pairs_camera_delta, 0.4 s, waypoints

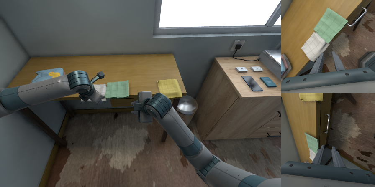R -35 75 715, -38 12 92, 3 99 -12, 33. L -240 34 757, -5 30 95, 80 59 -14, 36. Base. Head -3 49. Camera 1489, 0 -66 -75

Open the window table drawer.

R: position x=+16 y=+4 z=+25 rotation rx=+5.7 ry=+5.9 rz=-0.8 | L: position x=-20 y=+8 z=+2 rotation rx=+11.1 ry=+2.1 rz=+16.6 grip=+4 | base forward=+0 left=+0 turn_left=+0.0
